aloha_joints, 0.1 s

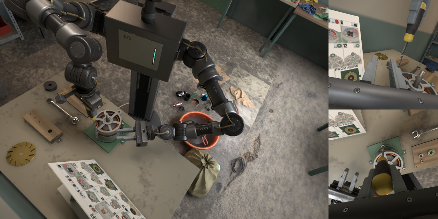R joints 128 9 -111 98 -69 36 24, 493 -70 292, -2 1 -100, -42 -91 0, 29. L joints 72 47 -110 120 27 -3 -117, 510 57 196, 43 -90 1, -90 -43 0, 24. Torso joints 726. Base. Camera 858 215 973, -58 -1 -81, -27 95 18
[1.250, 0.828, -1.924, 2.089, 0.463, -0.056, -2.048, 0.22, 2.227, 0.153, -1.938, 1.717, -1.204, 0.620, 0.418, 0.26, 0.726, 0.000, 0.000, 0.000]

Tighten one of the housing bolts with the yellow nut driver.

[1.251, 0.827, -1.924, 2.089, 0.462, -0.057, -2.047, 0.22, 2.224, 0.149, -1.925, 1.723, -1.228, 0.603, 0.962, 0.00, 0.725, 0.000, 0.000, 0.000]
